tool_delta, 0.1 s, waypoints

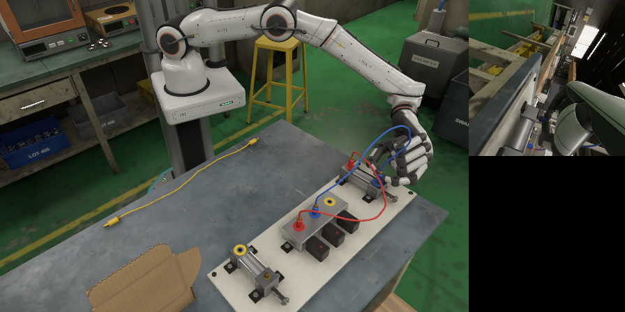R 322 580 564, -81 31 -49, 50 -7 -87, 0, tips 24 52 155, 26 78 157, 9 64 89, -14 61 80, -31 59 72. Base. Camera 1476, -4 65 76, 100 6 0

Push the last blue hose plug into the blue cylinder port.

R508498502499499504500t505528483i505475484m500501499r500500500l500501499 B501500500
